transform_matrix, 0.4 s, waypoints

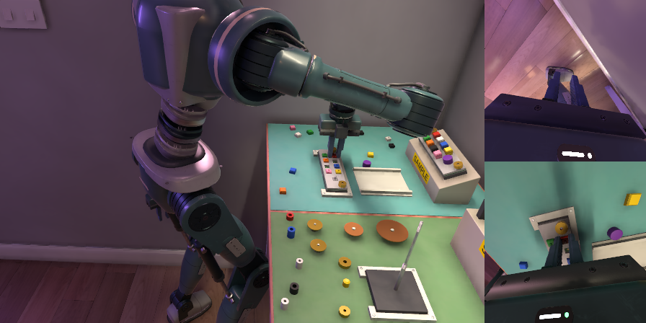R 387 -151 835, 0 0 -100, 82 -58 0, 14. L -8 320 403, -2 -1 -100, 100 1 -2, 21. Base. Camera -357 -784 1454, 45 69 -57, 84 -54 1
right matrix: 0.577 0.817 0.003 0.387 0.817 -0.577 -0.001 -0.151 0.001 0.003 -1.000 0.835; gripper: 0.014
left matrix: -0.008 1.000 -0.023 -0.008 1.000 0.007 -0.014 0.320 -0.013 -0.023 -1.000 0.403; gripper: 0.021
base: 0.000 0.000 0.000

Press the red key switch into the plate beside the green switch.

right matrix: 0.576 0.817 0.000 0.389 0.817 -0.576 0.000 -0.151 0.000 -0.001 -1.000 0.839; gripper: 0.029
left matrix: 0.002 1.000 -0.021 -0.007 1.000 -0.002 -0.016 0.319 -0.016 -0.021 -1.000 0.404
